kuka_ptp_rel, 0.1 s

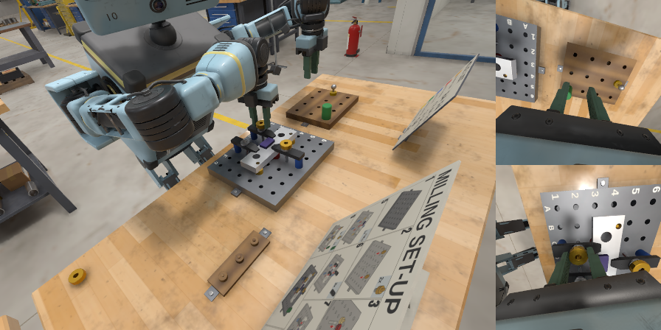R joints 129 -2 -87 101 -81 91 3, 356 98 101, 0 0 -100, 98 18 0, 32. L joints 143 74 -90 125 -71 104 -126, 378 343 168, -1 0 -100, -2 100 0, 34. Torso joints 365. Base. Camera 812 -376 508, -58 49 -65, 73 66 -15

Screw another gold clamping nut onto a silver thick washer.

R: PTP_REL {A1 0.47, A2 0.07, A3 -0.41, A4 0.07, A5 0.36, A6 -0.57, A7 11.90}
R: GRIP(20.9)
